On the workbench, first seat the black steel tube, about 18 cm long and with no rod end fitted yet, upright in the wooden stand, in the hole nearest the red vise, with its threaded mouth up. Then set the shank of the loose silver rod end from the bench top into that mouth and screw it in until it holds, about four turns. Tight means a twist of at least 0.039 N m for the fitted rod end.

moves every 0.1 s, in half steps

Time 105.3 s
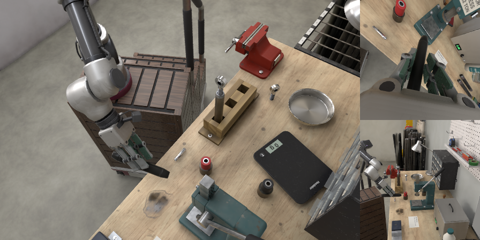C558 R455695342544580459483463409028

R524464559490472522500
R525468561489472520500
R527470562489472520500
R529472562489470518500
R531474562489470518500
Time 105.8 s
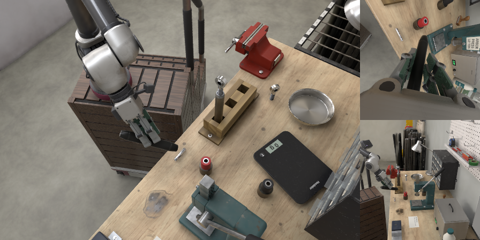C558 R462688357538585462516454413028

R531476562489470518500
R531478562489470516500
R533482561490470514500
R533484563491470516500
R535484563489470516500
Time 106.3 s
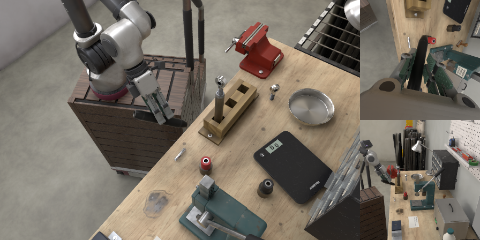C558 R472684374534587464547451427028

R535486561488470514500
R535488561490468512500
R537488561490468512500
R539490560488470512500
R541492560486470513500
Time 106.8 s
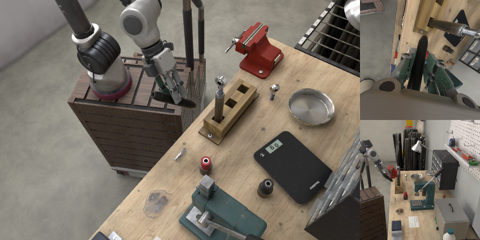C558 R482682389532587463572452450028

R543494560486470513500
R543496560488468512500
R544496557488468512500
R544496555486470511500
R546498555484470511500
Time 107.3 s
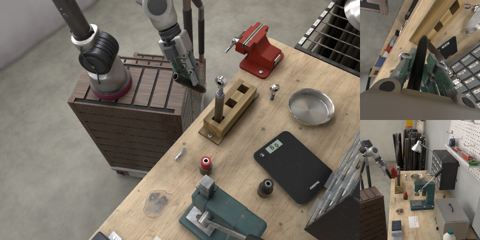C558 R494682404532586461588457479028

R548500555484470511500
R549502552484470511500
R549504550484470511500
R550506546484470511500
R554506544482470511500
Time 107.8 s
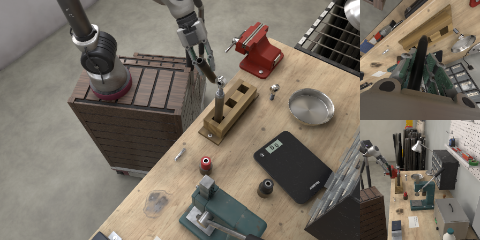C558 R507684417534583456594467511028

R556508541480472512500
R557510539480472514500
R559512535480472514500
R560514528480472512500
R562516518480472512500
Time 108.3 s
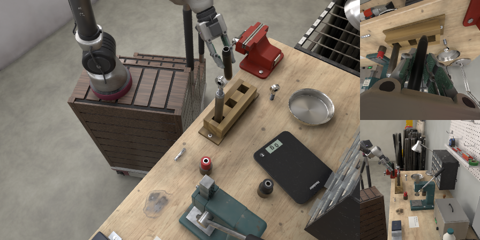C558 R524688426537578450590484541028

R563518510480474514500
R557520500482478511500
R550518494483482509500
R535514490487488506500
R523508492492492503500
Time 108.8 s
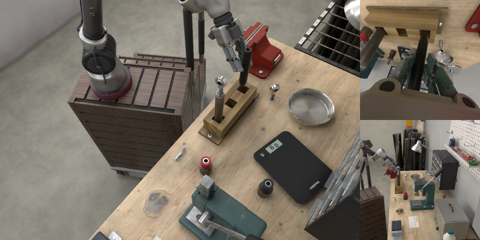C558 R537693425538575445582500557028

R510502496
hold
hold
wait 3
R496494501
hold
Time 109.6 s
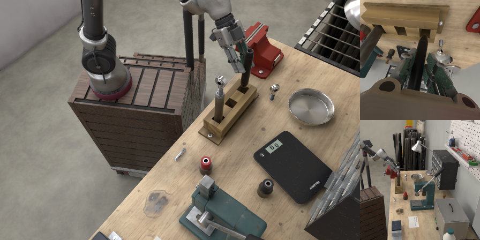C558 R538694424538575446582500558028

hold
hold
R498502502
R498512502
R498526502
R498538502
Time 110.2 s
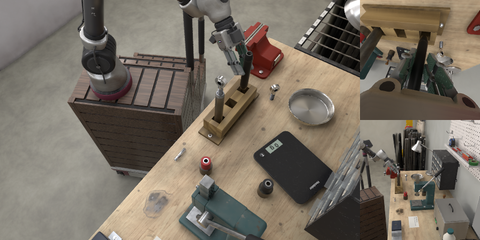C558 R538698424538575445582500557028

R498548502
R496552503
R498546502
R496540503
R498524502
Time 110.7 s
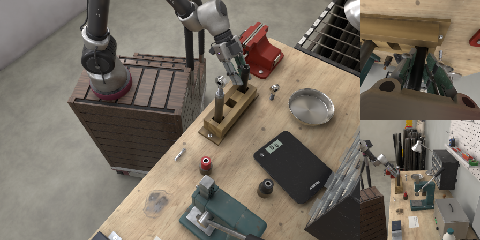C558 R538711424539574445582500557027

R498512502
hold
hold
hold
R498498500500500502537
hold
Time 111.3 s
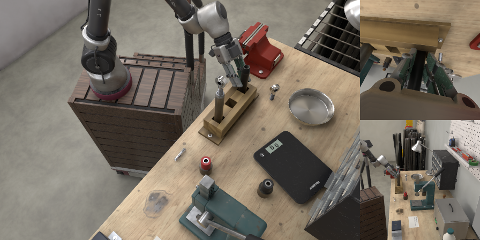C558 R538713424538575445582500558027

hold
hold
hold
hold
hold
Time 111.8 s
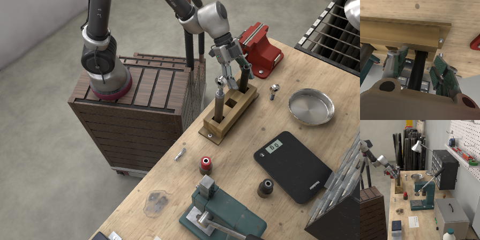C558 R538713423538575445582501558064

hold
hold
hold
hold
R500488502
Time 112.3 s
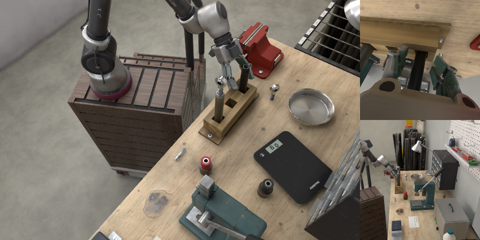C558 R538713424538575445582501558064

R500474502500498500500
R498456502501496504500
R498442500502492510500
R501428496503486516500
R503424493504482522500
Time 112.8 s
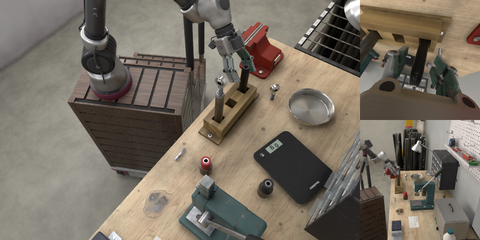C558 R538700423536578449577505563064

R503424491504480524500
R504426489504478524500
R506428485504478524500
R509432480506478525500
R514438475508476523500
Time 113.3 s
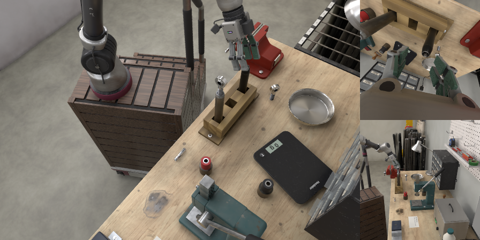C558 R539681419528588461560516579064

R519444470508474523500
R527458465508474521500
R534476464508474521500
R541498467508474521500
R547518476509474519500
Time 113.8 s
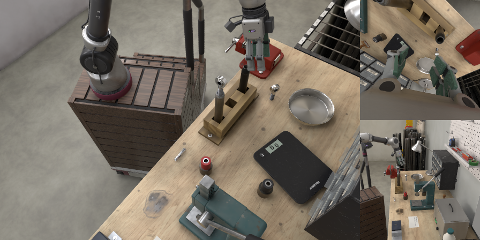C558 R548673410518595475535517592064

R547534488511474516500
R545544501511472516500
R540550511511472514500
R538554518513472514500
R533556525513472514500
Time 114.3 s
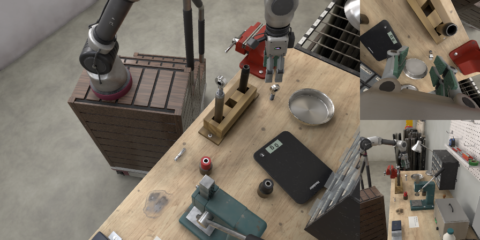C558 R560686409507599490507509599064

R531556529512472512500
R530558531510472509500
R526562532507472507500
R521560531505474503500
R517552526502478502500
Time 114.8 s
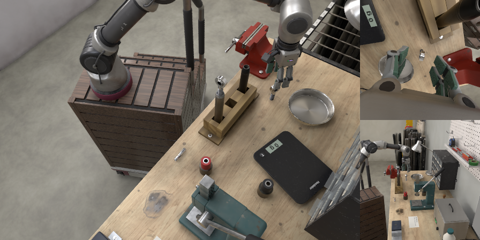C558 R568703417500600499480501598064

R509538517502486500500
R506524511502492498500
R501508506
hold
R498496502498500500500
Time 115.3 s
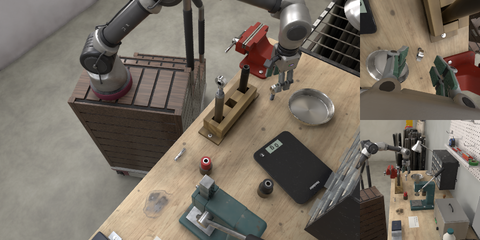C558 R570709419500600500473500596064

hold
R498496502500500500500
R498498500500500500476
R498512500500502500500
R498528500500504500500
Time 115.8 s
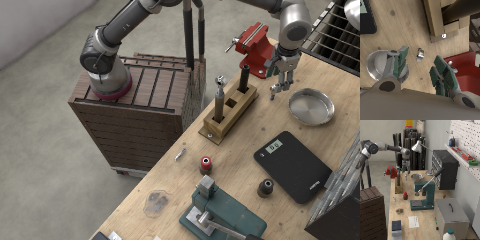C558 R570711419500600500473500596064

R498540500500504500500
R500544502500504500500
R500534502
R498518502
hold
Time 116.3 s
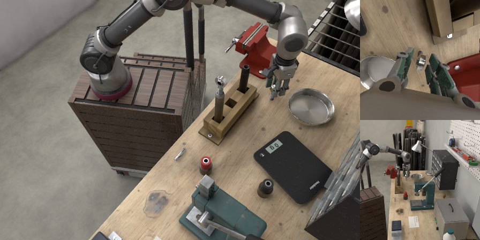C558 R570721419499600500476500597040

R498498502
hold
R498498502500500500471
hold
hold
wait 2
